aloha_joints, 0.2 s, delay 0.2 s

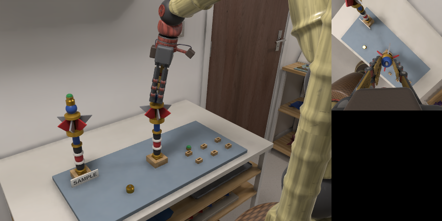R joints 1 2 20 91 8 60 -53, 593 30 1083, 11 12 -99, 75 -66 0, 37. Torso joints 139. Base. Camera -172 520 1471, 74 -51 -44, -56 -83 1
[0.010, 0.036, 0.348, 1.596, 0.147, 1.048, -0.927, 0.28, 0.139, 0.000, 0.000, 0.000]

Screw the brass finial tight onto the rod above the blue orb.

[0.002, 0.046, 0.344, 1.585, 0.146, 1.053, -0.926, 0.33, 0.139, 0.000, 0.000, 0.000]
